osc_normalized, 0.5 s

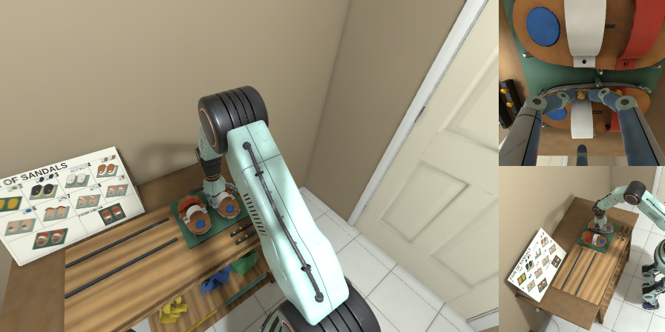R 463 -216 64, -1 -1 -100, 66 -75 0, 80, tips 0 -21 147, 18 10 147, -88 51 135. Base. Camera 23 142 737, 46 -61 -65, -80 -60 0

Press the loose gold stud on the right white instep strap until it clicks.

[-0.119, 0.019, 0.019, 0.019, -0.003, 0.000, -0.13, 0.000, 0.000, 0.000, 0.000, 0.000, 0.000, 0.000, 0.000, 0.000, 0.000, 0.000, 0.000]
